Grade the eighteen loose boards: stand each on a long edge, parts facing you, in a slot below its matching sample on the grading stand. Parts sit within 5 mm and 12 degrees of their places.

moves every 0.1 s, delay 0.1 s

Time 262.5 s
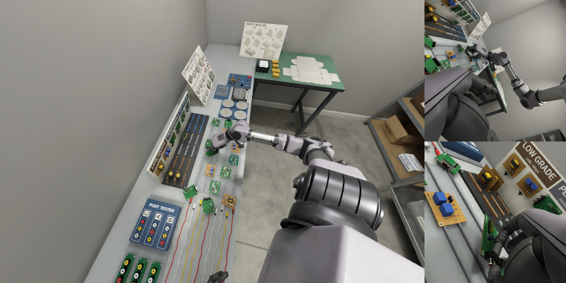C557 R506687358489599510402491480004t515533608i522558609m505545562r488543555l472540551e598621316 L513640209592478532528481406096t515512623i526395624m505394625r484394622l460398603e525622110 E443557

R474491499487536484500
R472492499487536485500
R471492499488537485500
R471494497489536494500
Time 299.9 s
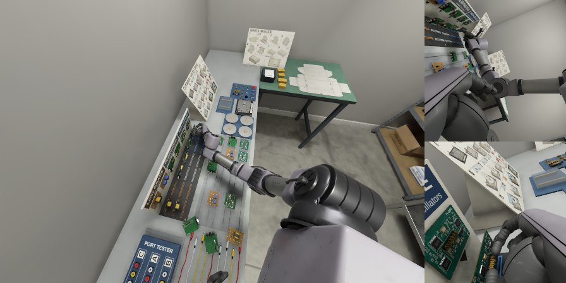C557 R471686392423558525536508593011t516528609i522562610m505545563r488543556l472540551e552647296 L513640209592478532528481406096t515512623i526395624m505394625r484394622l460398603e525622110 E443557

R499510498
R498508497
R499506500496500501500
R501505503492500502500
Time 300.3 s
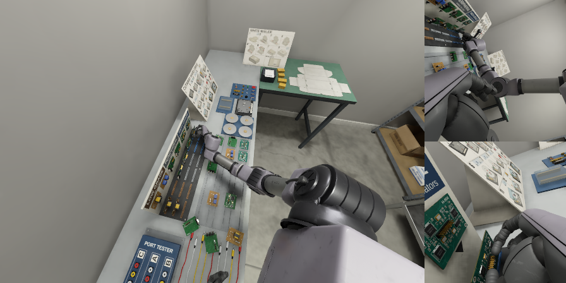C557 R470691392422559523533507594011t516528609i522562610m505545563r488543556l472540551e551647296 L513640209592478532528481406096t515512623i526395624m505394625r484394622l460398603e525622110 E443557

R500503502
R500501500498500500500
hold
hold
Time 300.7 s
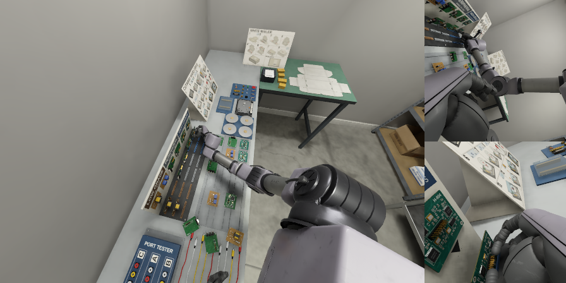C557 R470692392421559519533514593011t516528609i522562610m505545563r488543556l472540551e550647297 L513640209592478532528481406096t515512623i526395624m505394625r484394622l460398603e525622110 E443557

Rt502509496i499491495
Rt501503499i500497499
Rt500499500i500501500
hold
Rt500498500i500502500
Rt500497500i500504500m500499503r500499503l500499502
